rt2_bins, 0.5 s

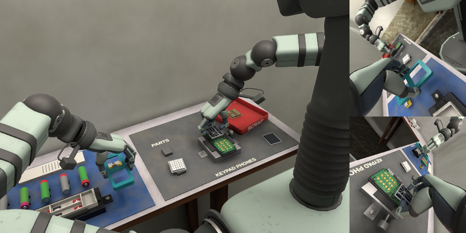R 450 -73 42, 0 3 -100, 1 100 3, 21, tips 14 16 91, 14 61 92, 5 37 55, -8 34 50. L 403 223 79, 0 1 -100, 0 100 1, 46, tips 13 -9 105, 17 -67 105, 3 -68 106, -11 -68 102. Base. Camera -126 277 569, 76 -31 -57, -43 -90 -8

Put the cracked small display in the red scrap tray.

0 141 74 141 128 128 128 236 128 128 128 128 128 128 128 129 127 128 129 128 128 128 128 128 128 128 158 128 128 128 128 128 128 128 128 128 128 128 128 128 128 128
